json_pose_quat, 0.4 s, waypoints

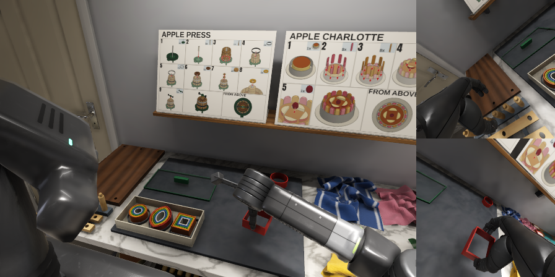R 462 -203 965, 6 0 -100, 97 -24 6, 62, tips 15 8 125, 24 85 126, 7 85 125, -10 40 59, -21 40 53. L 431 382 1005, 1 -1 -100, -100 3 -1, 63, tips 15 -7 124, 24 -86 125, 6 -86 125, -10 -40 66, -21 -39 60. Base. Camera -76 -231 1505, 83 27 -48, 30 -95 -2
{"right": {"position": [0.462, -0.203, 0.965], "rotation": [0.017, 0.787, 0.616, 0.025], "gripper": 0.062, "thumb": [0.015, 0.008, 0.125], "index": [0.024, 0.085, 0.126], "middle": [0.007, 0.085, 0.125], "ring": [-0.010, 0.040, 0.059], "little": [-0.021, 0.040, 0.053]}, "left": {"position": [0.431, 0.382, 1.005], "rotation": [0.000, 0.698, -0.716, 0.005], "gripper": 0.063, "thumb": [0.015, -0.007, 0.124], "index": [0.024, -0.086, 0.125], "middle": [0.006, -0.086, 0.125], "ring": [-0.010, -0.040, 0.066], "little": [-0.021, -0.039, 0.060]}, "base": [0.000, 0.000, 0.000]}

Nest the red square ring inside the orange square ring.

{"right": {"position": [0.450, -0.108, 0.968], "rotation": [-0.002, 0.752, 0.659, 0.026], "gripper": 0.047, "thumb": [0.016, 0.027, 0.123], "index": [0.024, 0.075, 0.125], "middle": [0.007, 0.076, 0.124], "ring": [-0.010, 0.041, 0.057], "little": [-0.021, 0.041, 0.051]}, "left": {"gripper": 0.064, "thumb": [0.015, -0.008, 0.124], "ring": [-0.010, -0.040, 0.065]}}
